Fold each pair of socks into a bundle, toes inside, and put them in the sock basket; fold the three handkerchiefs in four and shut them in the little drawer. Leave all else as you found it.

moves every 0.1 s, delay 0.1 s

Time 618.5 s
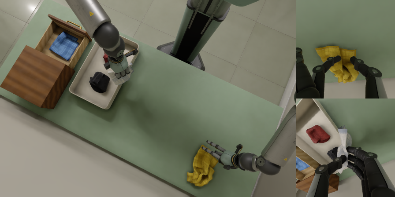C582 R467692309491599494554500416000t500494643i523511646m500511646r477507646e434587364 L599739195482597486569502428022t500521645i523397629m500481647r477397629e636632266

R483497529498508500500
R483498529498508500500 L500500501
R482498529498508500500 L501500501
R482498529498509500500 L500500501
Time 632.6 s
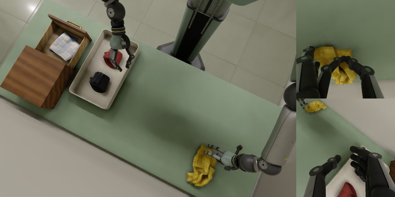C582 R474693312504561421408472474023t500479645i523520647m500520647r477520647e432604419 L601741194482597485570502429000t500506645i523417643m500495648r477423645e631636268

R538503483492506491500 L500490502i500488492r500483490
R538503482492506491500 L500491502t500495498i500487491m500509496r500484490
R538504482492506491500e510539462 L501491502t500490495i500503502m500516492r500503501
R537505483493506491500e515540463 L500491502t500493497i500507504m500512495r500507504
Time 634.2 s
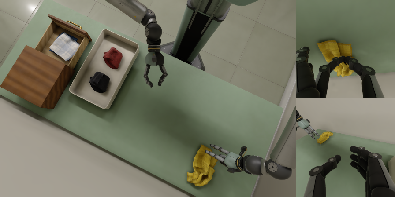C582 R511697293504537407400500496023t500479645i523520647m500520647r477520647e445642387 L600732194482597485570502429000t500507644i523408637m500493647r477406637e640633268

R499500502 Lm500505498r500499499
Lr500502501
Lr500502501
Lr500502501
L500500501t500500499i500499499m500503498r500499500
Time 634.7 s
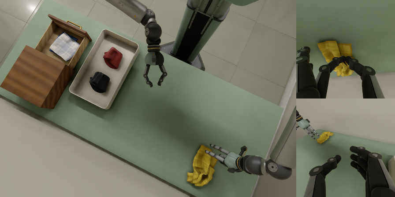C582 R511697293504537407400500496023t500479645i523520647m500520647r477520647e445642387 L600732194482597485570502428000t500507645i523409638m500493647r477408638e640633268

L500502502500499500500t500507500i500495496m500495500r500495497
L500504503499499501500t500514500i500490493m500487500r500491493
L500507503498499501500t500515500i500491493m500485500r500494495
L500508503498498501500i500493494
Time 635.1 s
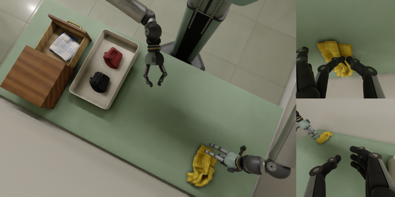C582 R510697293504537407400500496023t500479645i523520647m500520647r477520647e445642387 L600733194482597485570502429006t500513644i523404635m500489647r477403635e640634268

L499509503497498501500t500506500m500495500r500496496
L500510504497498501500t500502500
L500510503498498501500
L499509503498498501500r500498498
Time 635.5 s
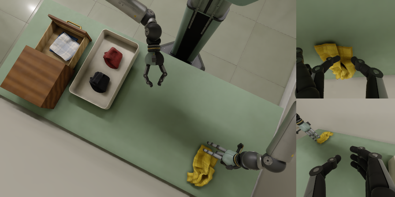C582 R511697293504537407400500496023t500479645i523520647m500520647r477520647e445642387 L600738195481596481572500431026t500523644i523398629m500479647r477402633e642637271

L499509503497498501500t500499500m500501500
L500507503498498501500
L500505503499499501500
L500503502499499501500
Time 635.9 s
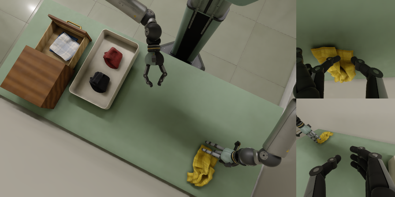C582 R511697293504537407400500496023t500479645i523520647m500520647r477520647e445642387 L600742196480595477575500433025t500523644i523397629m500479647r477404635e642639273

hold
hold
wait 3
L498499502
hold
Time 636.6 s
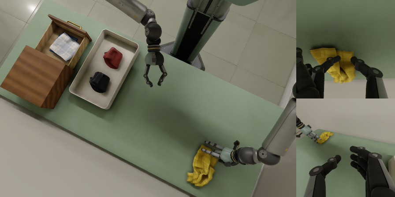C582 R511697293504537407400500496023t500479645i523520647m500520647r477520647e445642387 L600743196480595477575500434025t500522644i523397629m500480647r477404635e643640273

hold
hold
L500500501
L501502501
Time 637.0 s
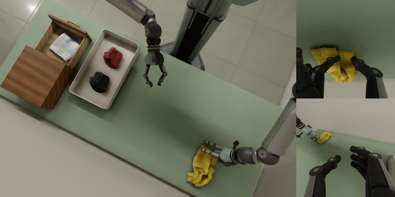C582 R511697293504537407400500496023t500479645i523520647m500520647r477520647e445642387 L600743196480595477575500434025t500522644i523397629m500480647r477404635e642640273

L501504501
L501505501
L500506501
L500506501
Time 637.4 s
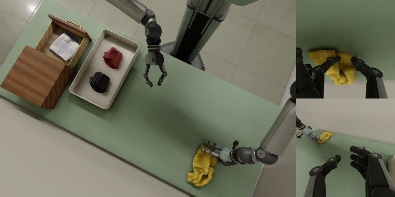C582 R511697293504537407400500496023t500479645i523520647m500520647r477520647e445642387 L600746196480595477575500434025t500522644i523397629m500480647r477404635e641641273

L500505501
L501503501
hold
hold
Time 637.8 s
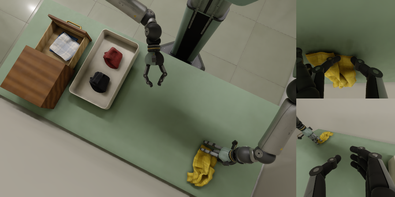C582 R510697293504537407400500496023t500479645i523520647m500520647r477520647e445642387 L600748195479595477575500434025t500522644i523397629m500480647r477404635e638641273

Lr500493494
hold
L500500502m500501500
L500501502m500502499
L500502501t500497499i500502502m500507498r500499499
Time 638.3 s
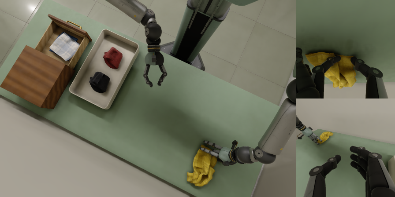C582 R511697293504537407400500496023t500479645i523520647m500520647r477520647e445642387 L600748195479595477575500434024t500522644i523397629m500480647r477400632e638642273

Lt500494498i500504504m500511496r500502502
Lt500493498i500506505m500511496r500506505
Lt500494499i500506505m500507498r500507506
Lt500497500i500506505m500501501r500507505
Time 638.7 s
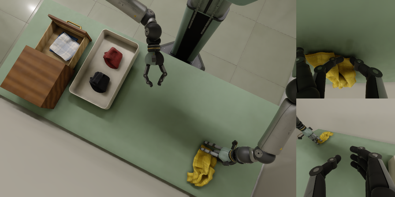C582 R511697293504537407400500496023t500479645i523520647m500520647r477520647e445642387 L600748195480595476575499434011t500519643i523401632m500489643r477402633e638642273

Lt500505502i500495496m500489504r500495496
Lt500507503r500493494
L500501503t500508503r500492493
Lm500494501r500495495
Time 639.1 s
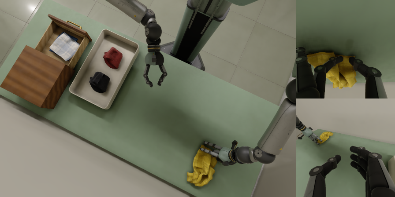C582 R511697293504537407400500496023t500479645i523520647m500520647r477520647e445642387 L600748195480595476575500434015t500518643i523400632m500485645r477403634e638642273

L501502501t500507502m500495501
Lt500507502i500499499m500496501
Lt500508502
Lt500503502m500499501
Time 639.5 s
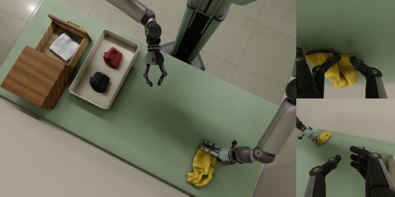C582 R510697293504537407400500496023t500479645i523520647m500520647r477520647e445642387 L600748195480595476575500434022t500520644i523398629m500481646r477398629e638642273

Lt500498501m500503501
Lt500497501m500504501
Lt500496500m500505500
Lt500495500m500505500
Lt500495500m500505500
